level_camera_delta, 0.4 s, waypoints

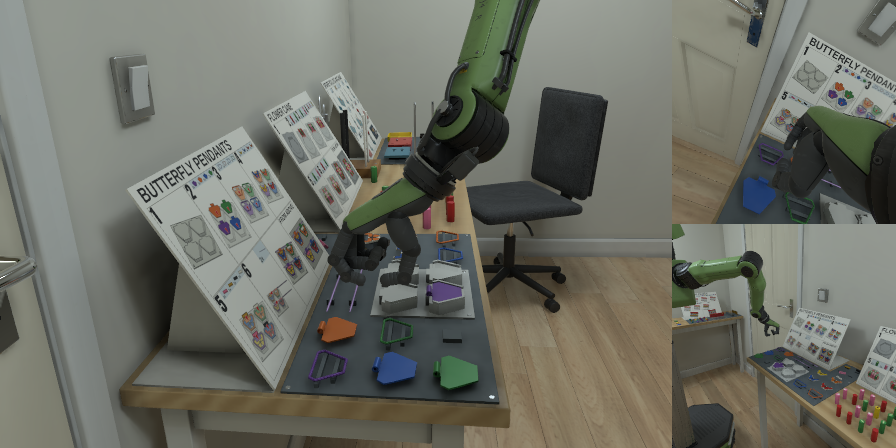R 28 302 630, -6 99 -13, -97 -3 24, 8, tips 17 31 106, 18 63 108, 7 44 74, -10 40 66. Base. Camera 421, -2 32 95, 100 6 0

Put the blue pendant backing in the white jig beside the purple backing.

R500602500500500500500t500500500i500500500m500500500r500500499 B500500500
